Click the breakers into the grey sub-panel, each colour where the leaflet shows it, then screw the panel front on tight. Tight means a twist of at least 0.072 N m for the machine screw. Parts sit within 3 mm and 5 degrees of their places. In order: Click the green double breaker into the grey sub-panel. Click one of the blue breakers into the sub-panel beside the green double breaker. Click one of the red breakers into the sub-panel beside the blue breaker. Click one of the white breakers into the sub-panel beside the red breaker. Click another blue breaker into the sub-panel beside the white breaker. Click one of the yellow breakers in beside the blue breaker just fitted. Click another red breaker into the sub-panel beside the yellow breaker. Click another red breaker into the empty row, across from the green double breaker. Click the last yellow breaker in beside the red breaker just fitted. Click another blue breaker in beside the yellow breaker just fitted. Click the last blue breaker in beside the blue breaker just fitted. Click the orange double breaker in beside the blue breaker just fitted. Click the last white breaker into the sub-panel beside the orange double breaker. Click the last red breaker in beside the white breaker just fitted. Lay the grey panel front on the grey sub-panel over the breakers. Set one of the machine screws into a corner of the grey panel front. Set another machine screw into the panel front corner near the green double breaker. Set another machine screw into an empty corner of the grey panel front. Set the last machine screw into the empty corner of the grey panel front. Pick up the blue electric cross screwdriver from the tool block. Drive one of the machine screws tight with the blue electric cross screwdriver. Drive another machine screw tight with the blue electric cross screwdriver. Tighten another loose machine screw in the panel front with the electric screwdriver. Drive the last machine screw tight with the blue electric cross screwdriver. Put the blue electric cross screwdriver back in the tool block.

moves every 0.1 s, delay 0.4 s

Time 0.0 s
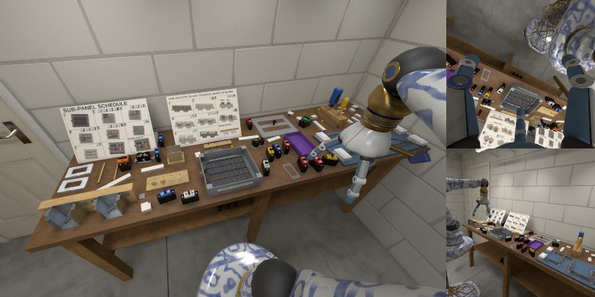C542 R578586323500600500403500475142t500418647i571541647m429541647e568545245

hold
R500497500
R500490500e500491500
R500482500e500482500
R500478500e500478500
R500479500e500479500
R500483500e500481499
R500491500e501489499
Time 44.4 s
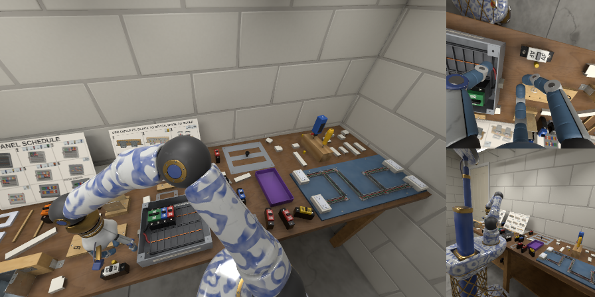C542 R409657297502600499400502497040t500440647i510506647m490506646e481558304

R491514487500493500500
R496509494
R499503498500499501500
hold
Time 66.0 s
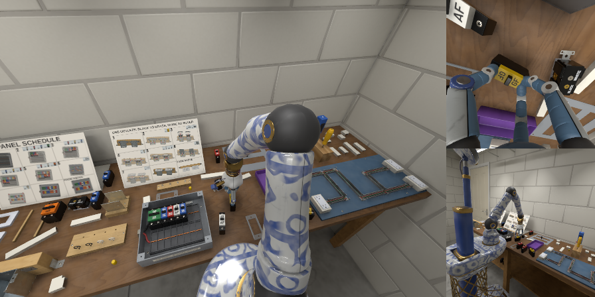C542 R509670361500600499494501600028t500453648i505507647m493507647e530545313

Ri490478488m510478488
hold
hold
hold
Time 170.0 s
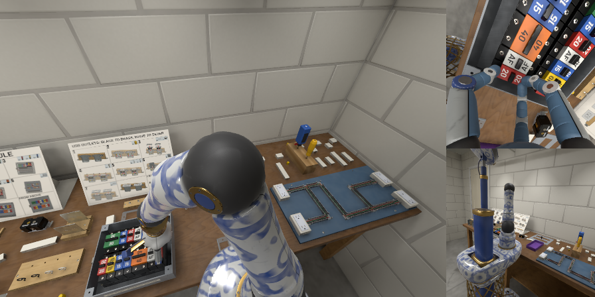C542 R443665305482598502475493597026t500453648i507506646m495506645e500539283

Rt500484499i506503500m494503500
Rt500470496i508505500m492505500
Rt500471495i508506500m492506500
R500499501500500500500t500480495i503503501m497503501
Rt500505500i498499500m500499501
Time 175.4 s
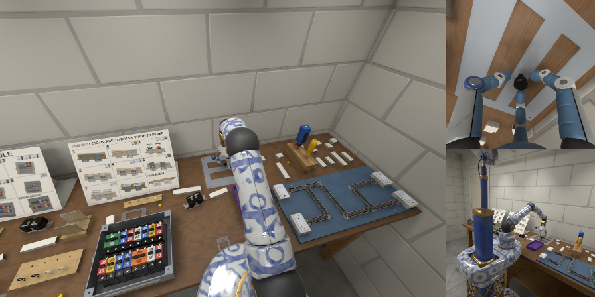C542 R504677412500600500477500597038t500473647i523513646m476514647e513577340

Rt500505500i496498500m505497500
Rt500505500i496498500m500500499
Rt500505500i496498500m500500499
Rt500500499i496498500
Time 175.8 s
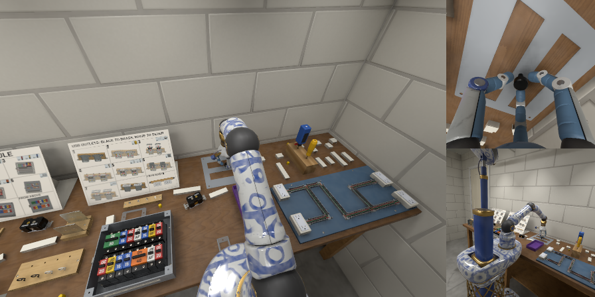C542 R504676412500600500477500597027t500480647i519511646m481511647e513577340

Rt500506497i493495497m511494496
Rt500518490i479487486m526485485
Rt500523487i474485481m530482480
hold
R500497500
R500488499t500522487i474485481m529483480
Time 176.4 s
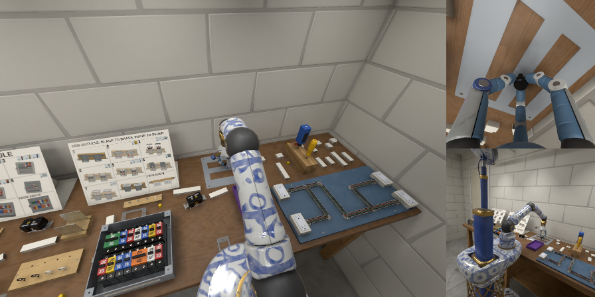C542 R504677412500600500477500597019t500484646i515508646m483510646e513577340

R499476497t500524486i472484479m531482478
R496462491t500527484i469482475m534480474
R492452484t500529481i466481471m537478470
R487454473m536478470
R483463463
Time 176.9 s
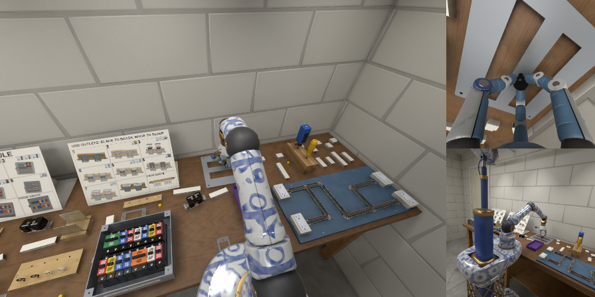C542 R504672412500600500477500597019t500484646i514508646m483510646e513574338

R480475455
R478484451
R477490449
R476494448
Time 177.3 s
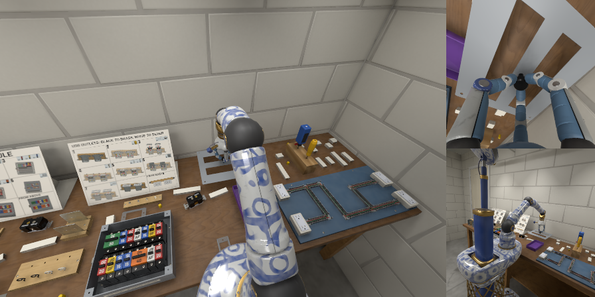C542 R498655401500600501477499597018t500485646i514509646m483510646e512560327

R475497448
R473498449
R472499450498499500500
R471499451
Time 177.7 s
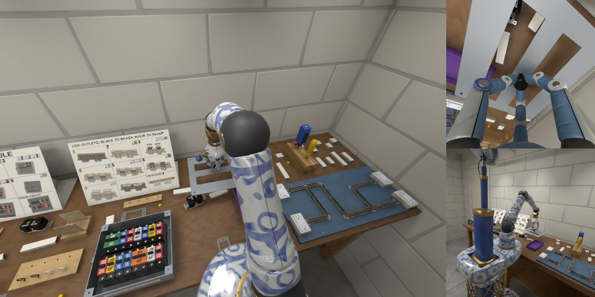C542 R489651380500600501477499597018t500485646i514509646m483510646e510547311

R469498452
R467498454
R464498455
R462499456
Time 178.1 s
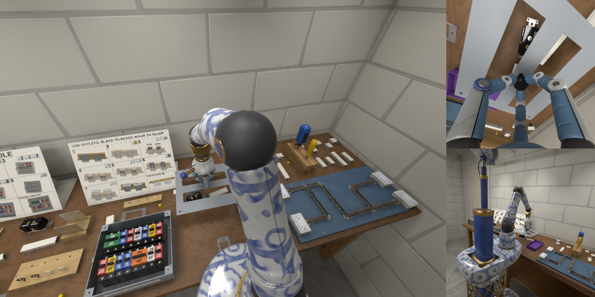C542 R477651358500600500476500597018t500485646i514509646m483510646e508541299

R461498457
R459497459500499500500
R458496463
R457497465
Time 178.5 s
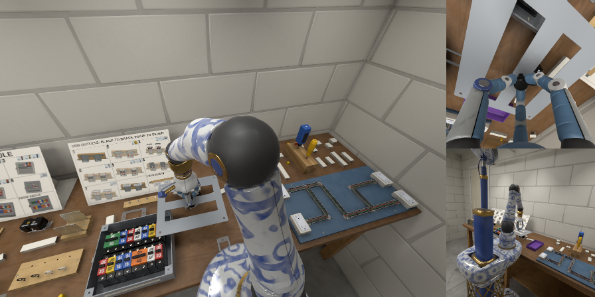C542 R462651339500600500476500597018t500485645i514509646m483510646e506539291

R456498466
R455500467
R456500468t500528482i466480470
R459500471
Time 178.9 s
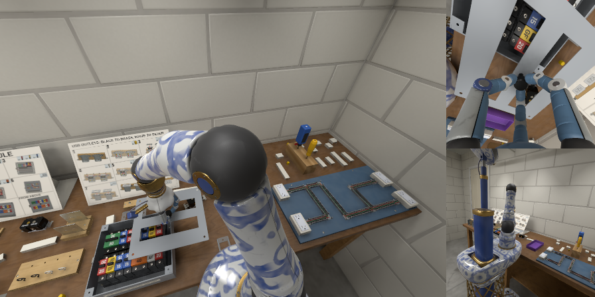C542 R444650322500600500475500597018t500485645i514509646m483510646e500540287

R468499477
R478499484
R489499492
hold
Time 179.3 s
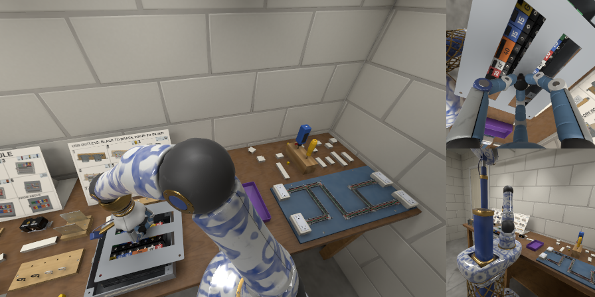C542 R425651309501600500475500597018t500485646i514509646m483509646e489544285

hold
hold
hold
hold
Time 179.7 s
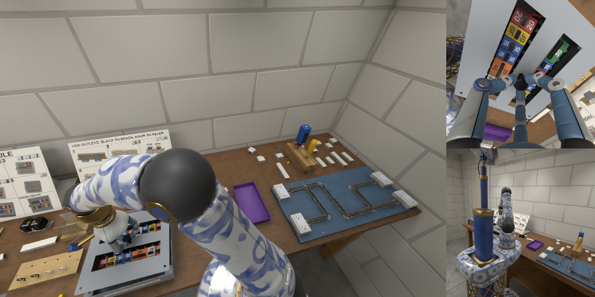C542 R419651304500600500475500597018t500485646i514509646m483509646e486546284

hold
R501497500
hold
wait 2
R501506499500499499500
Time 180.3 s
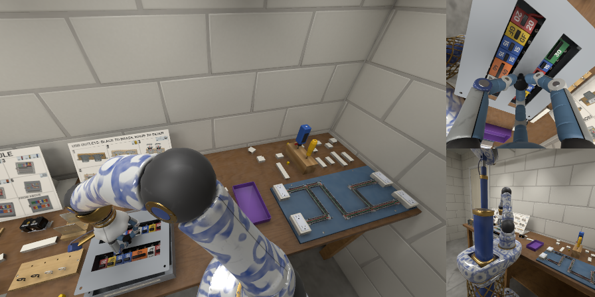C542 R419651304500600500475500597018t500485646i514509646m483509646e486546284

R501514498501498499500
R501516498501498499500
R501513499
R501509500
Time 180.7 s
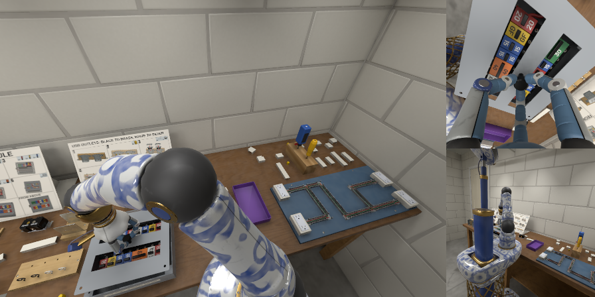C542 R419652304500600500474500597018t500485646i514509646m483509646e485546284

R501508499
R501507499
R501506500
hold
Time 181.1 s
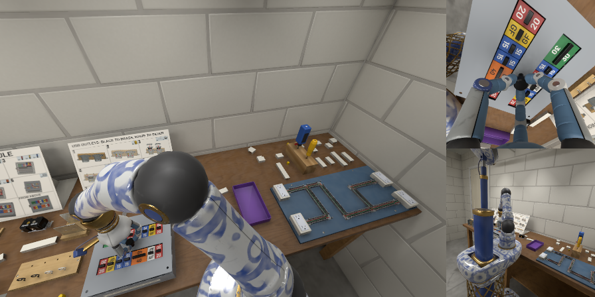C542 R419659304501600501473500596018t500485646i514509646m483509646e482548285

R500501500
hold
hold
R500502500t500515493i480489488m521489488
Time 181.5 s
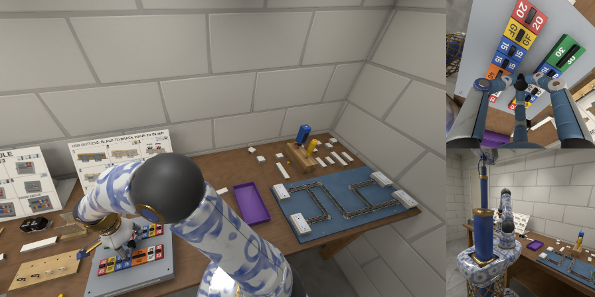C542 R419661304501600501473500596018t500485646i514509646m483509646e481549285

Rt500499500i499500500m501500500
Ri501500500m499500500
R500501501t500499500i501500500m499500500
R500500500t500499500i501501500m499501500
R500497500t500498500i502501500m499501500
R500493502t500497499i503502499m497502499
R498489506
R493489515i501501500m499500500
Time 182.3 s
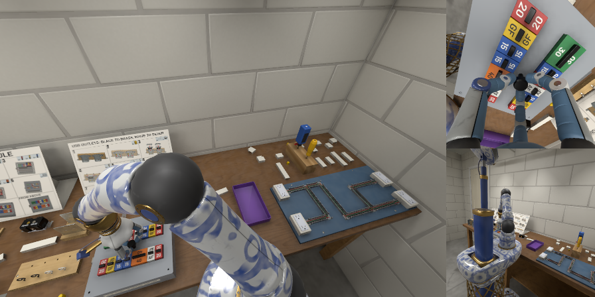C542 R419661304501600501473500596023t500482646i516510646m481510647e481549285

R487491525
R482495534
R478499540t500499501i501500501m501500500
R477501544500501501500t500498501
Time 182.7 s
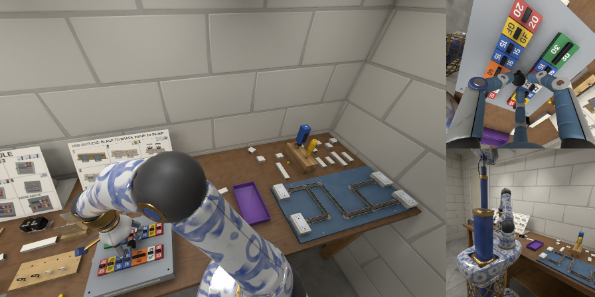C542 R418657307501600501473500596030t500478646i519511645m478512646e482549286

R476502545i502500500
R476504545
R475506545
R476510544500500501500
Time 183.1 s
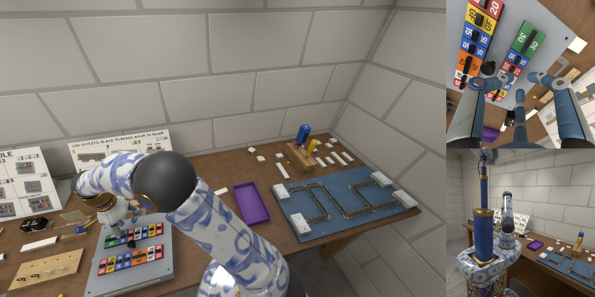C542 R409656323501600500473500596030t500478646i520512647m479512647e475557294

R477514543t500499500
R481522537
R485529529501501501500
R491528517
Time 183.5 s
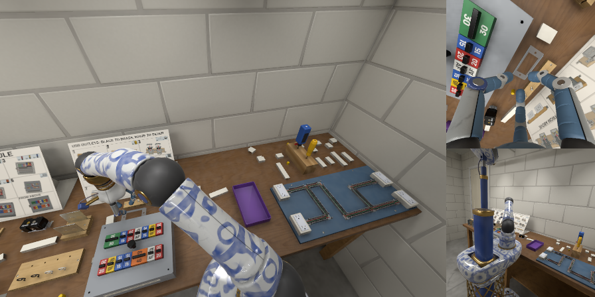C542 R398659342501600499474501596031t500477646i521511646m479512647e467574305

R495522508501500501500
R498512503
hold
hold
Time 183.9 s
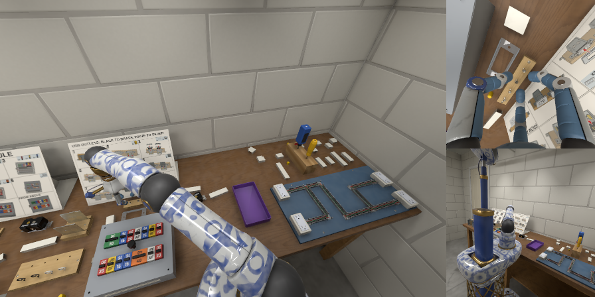C542 R392669354501600499475501597032t500476646i521512646m479512647e461596312

hold
R499506499t500502500i498499500m503499500
R499513498t500504500i496498500m504498500
R499512499m504498500
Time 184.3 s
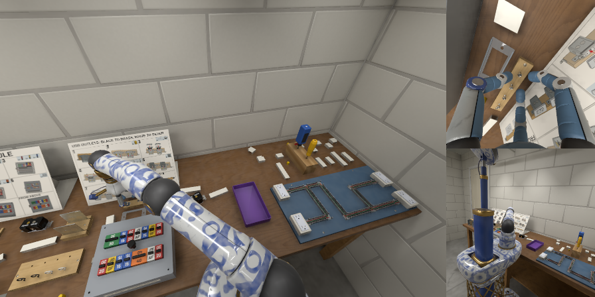C542 R392672355500600500474500597032t500476646i521511646m479512647e460599312

R500508499t500504500i496498500m504497500
R501505500t500501500i499500500m501499500
R500504500t500508497i490495496m511494495
Rt500501500i499500500m501499500
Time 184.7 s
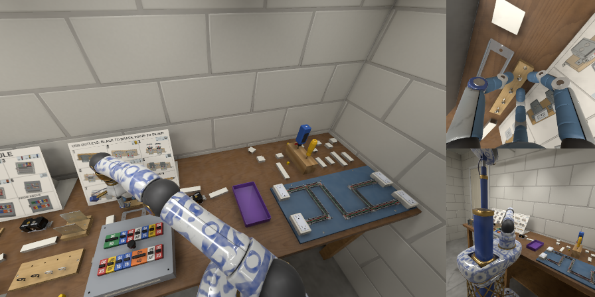C542 R391676355500600500474500597025t500479646i518510646m482510647e460600312

Rt500505498i493496497m508496497
Rt500512494i485491491m515492491
Rt500500501i499499500m501500500
Rt500496503i506503504m493504504
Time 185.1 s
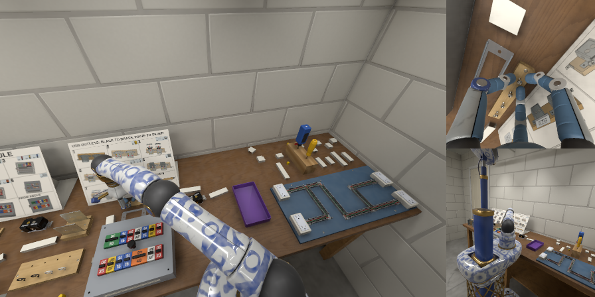C542 R391678355500600500474500597013t500484645i512507645m488507645e459601312

R501500500t500495503i509504505m490505505
R501501501
Ri502501501m497501501
hold
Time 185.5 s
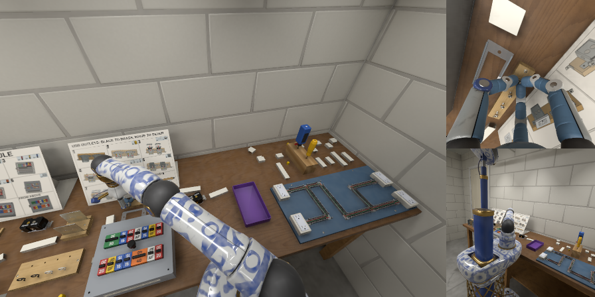C542 R391678355500600500474500597009t500485645i510506644m491506644e459601312

Rt500501500i501502500
Rt500501500
Rt500502499i499501500m501500500
Rt500506499i496498500m504498500
R500501500t500501499
Rt500501500m504498500
R500500500i496497500m504498500
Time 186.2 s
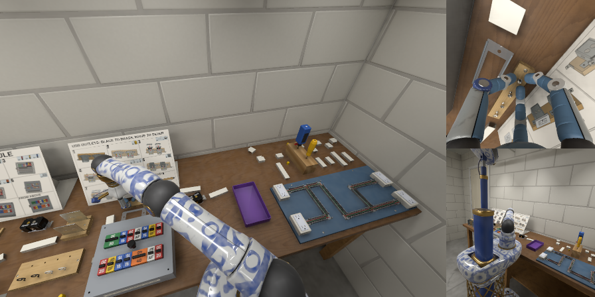C542 R391678355500600500474500597017t500483647i514509646m486508646e459601313

R500500500i496498500m504498500
Ri496498500m504498500
Ri496498500m504497500
Ri496497500m505497500
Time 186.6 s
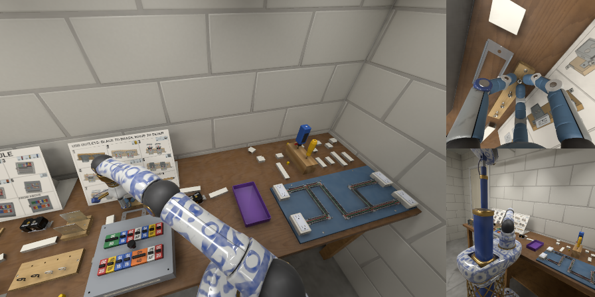C542 R391678355500600500474500597010t500483647i510506646m491505647e459601312

Rt500503499i499499499m502499499
Rt500505498i496498497m505497497
hold
Rt500505498i496497498
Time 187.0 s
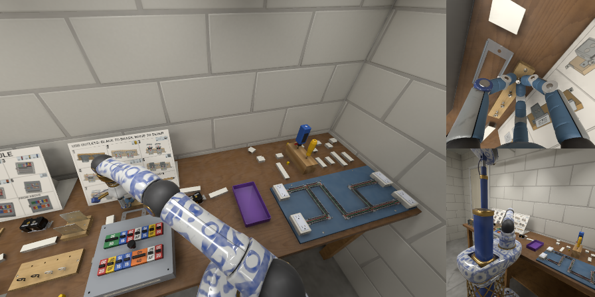C542 R391678355500600500474500597006t500483647i507504647m493504648e459601312

hold
hold
R500500500t500503499i498498498m502498498
Rt500501500i500500499m501500500
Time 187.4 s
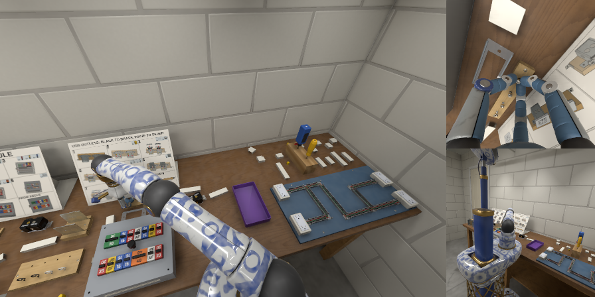C542 R391678355500600500474500597004t500485647i506504646m494504647e459601312

Rt500499500i501500500m499500500
Rt500498500i501501500m499501500
Rt500497500i502501500m498501500
Rt500497500i502501500m497501500
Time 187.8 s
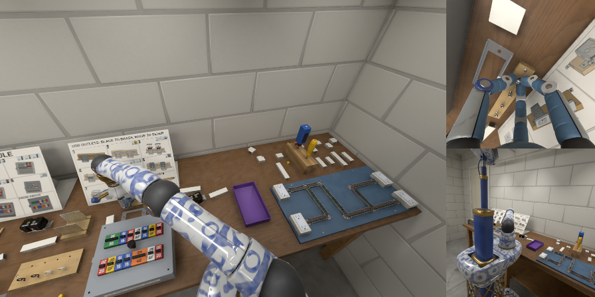C542 R391678355500600500474500597005t500485647i506505646m494505647e459601312

Rt500495500i503502500m495502500
Rt500498500m495502500
Rt500501500m496502500
Rt500503500m499501500
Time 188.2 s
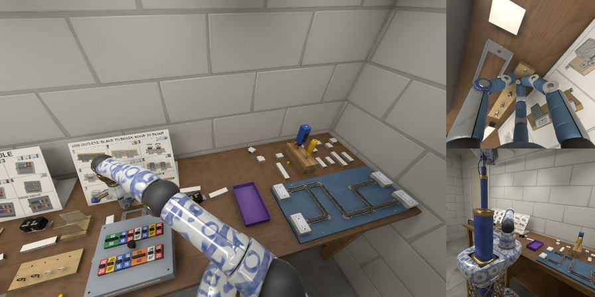C542 R391678355500600500474500597009t500482647i508506646m492505647e459601312

hold
hold
hold
Ri501500500
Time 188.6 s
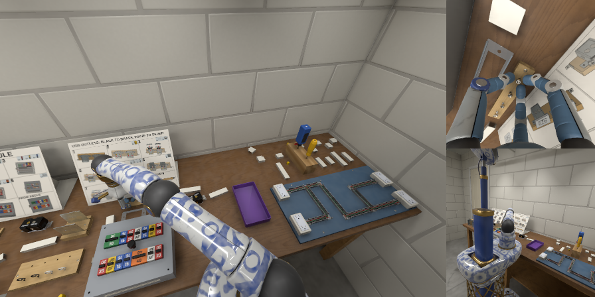C542 R391678355500600500474500597014t500481647i510507646m488507646e459601312

Ri504501500m497501500
hold
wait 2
R501501500
hold
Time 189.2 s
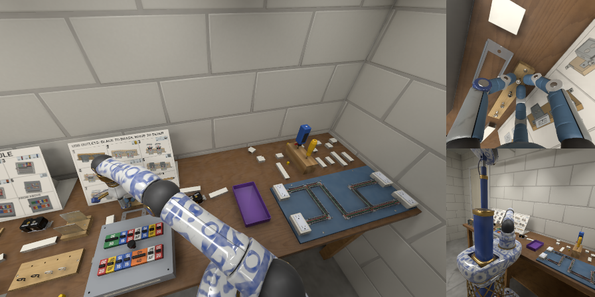C542 R391678355500600500474500597016t500482647i513508646m487508646e459601312

hold
hold
Rt500505500i496498501m503498501
R500500500
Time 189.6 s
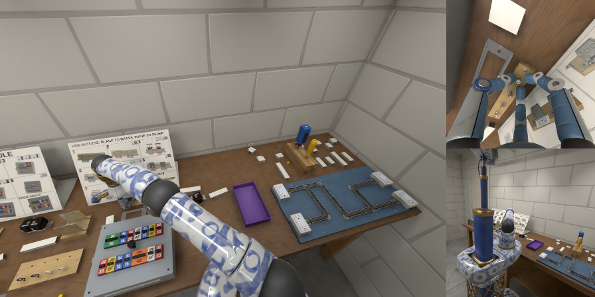C542 R391678355500600500474500597018t500482647i514508646m486508646e459601313

Rt500501499i496498500m504498500
Rt500500499i495497500m505497500
Ri495497500m505497500
R500500500i495497500m505497500
Ri495497500m505497500
